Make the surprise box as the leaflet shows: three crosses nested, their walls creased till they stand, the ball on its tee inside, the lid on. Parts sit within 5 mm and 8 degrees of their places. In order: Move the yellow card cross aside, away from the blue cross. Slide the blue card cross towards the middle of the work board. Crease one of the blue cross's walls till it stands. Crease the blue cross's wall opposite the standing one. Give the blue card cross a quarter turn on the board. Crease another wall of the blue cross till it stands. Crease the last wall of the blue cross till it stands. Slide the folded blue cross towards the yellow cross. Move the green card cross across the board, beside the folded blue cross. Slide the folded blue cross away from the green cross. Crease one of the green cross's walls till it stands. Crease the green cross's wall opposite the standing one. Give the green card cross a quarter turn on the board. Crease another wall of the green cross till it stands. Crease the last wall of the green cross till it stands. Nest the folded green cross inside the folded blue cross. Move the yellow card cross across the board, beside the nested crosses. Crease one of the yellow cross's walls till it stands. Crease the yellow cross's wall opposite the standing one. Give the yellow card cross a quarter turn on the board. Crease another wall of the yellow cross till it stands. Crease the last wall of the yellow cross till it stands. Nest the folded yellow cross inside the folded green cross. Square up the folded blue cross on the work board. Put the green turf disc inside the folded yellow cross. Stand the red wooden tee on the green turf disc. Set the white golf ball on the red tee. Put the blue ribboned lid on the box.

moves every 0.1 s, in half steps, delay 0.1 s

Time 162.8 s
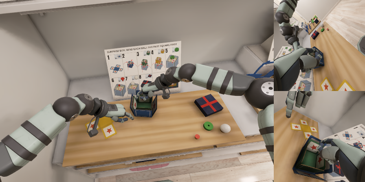C552 R508648347491597478408500540000t528565580i524593602m505533553r491531549e590585308 L477639316500600500407500462000t528434579i524408602m505466554r491469549e422576249

R503500497
hold
hold
hold
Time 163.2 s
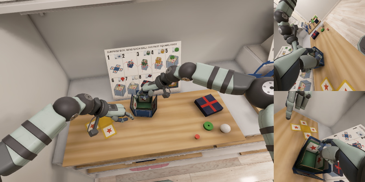C552 R508647347491597478408500540000t528565580i524593602m505533553r491531549e590585308 L477639316500600500407500462000t528434579i524408602m505466554r491469549e422576249

hold
Lt500506507i499500500m500501503r500500501
Lt497524521i497501501m499501518r500503512
Lt492555527i495502501m499478544r499492538
Lt489564519i495503502m499450547r498461552
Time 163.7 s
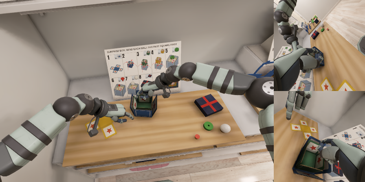C552 R508647347491597478408500540000t528565580i524593602m505533553r491531549e590585308 L477639316500600500407500462003t526454598i521408603m504468573r492472562e422576249

Lt487555506m499450533r498445542
Lt491533497m499465510r499447518
Lm499481500
Lr500487498
